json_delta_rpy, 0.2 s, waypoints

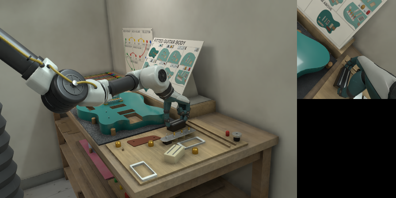R 514 -548 881, 0 0 -100, 87 -49 0, 66, tips 15 6 125, 24 87 126, 6 86 126, -10 40 66, -21 39 60. Base. Camera -400 -835 1272, 88 38 -30, 38 -92 -7

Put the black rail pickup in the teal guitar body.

{"arm": {"position": {"x": 0.2, "y": 0.0, "z": -0.1}, "grip": 0.51, "thumb": {"thumb_x": 1.0, "thumb_y": 18.2, "thumb_z": -1.2}, "index": {"index_x": 0.0, "index_y": -8.9, "index_z": -1.0}, "middle": {"middle_x": 0.0, "middle_y": -8.9, "middle_z": -2.0}, "ring": {"ring_x": 0.0, "ring_y": 0.0, "ring_z": -2.5}, "little": {"little_x": 0.6, "little_y": 0.0, "little_z": -2.5}}}
